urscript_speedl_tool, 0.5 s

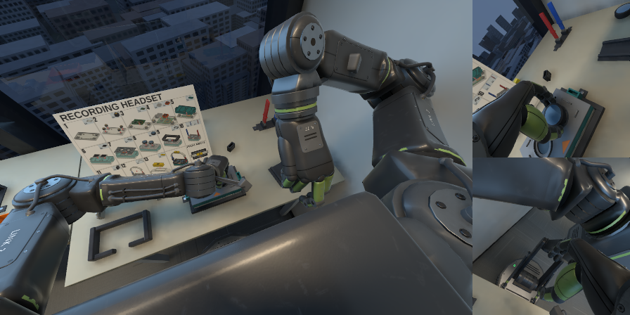R 122 310 144, 0 100 -1, 34 -1 -94, 62, tips 15 8 124, 23 85 125, 6 85 125, -10 40 66, -21 39 60. L -51 547 259, -1 100 0, -16 0 -99, 44, tips 15 -16 125, 24 -74 126, 6 -75 125, -10 -43 56, -22 -42 51. Base. Head -20 58. Camera 623, 0 85 53, 100 0 0

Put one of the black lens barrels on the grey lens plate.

speedl(in_tool([-0.002, 0.000, 0.000, 0.00, 0.00, 0.00]), a=5) # right
rq_move(91) # right
set_thumb([0.000, 0.000, 0.000]) # right
set_index([0.000, 0.000, 0.000]) # right
set_middle([0.000, 0.000, 0.000]) # right
set_ring([0.000, 0.000, 0.000]) # right
set_little([0.000, 0.000, 0.000]) # right
speedl(in_tool([0.003, 0.001, 0.002, -0.01, 0.01, 1.64]), a=5) # left
rq_move(181) # left
set_thumb([0.003, -0.012, -0.002]) # left
set_index([-0.001, 0.007, -0.001]) # left
set_middle([0.000, 0.003, 0.000]) # left
set_ring([0.000, 0.000, 0.000]) # left
set_little([0.000, 0.000, 0.000]) # left
set_base([0.000, 0.000, 0.000])
set_head([0.00, 0.00])
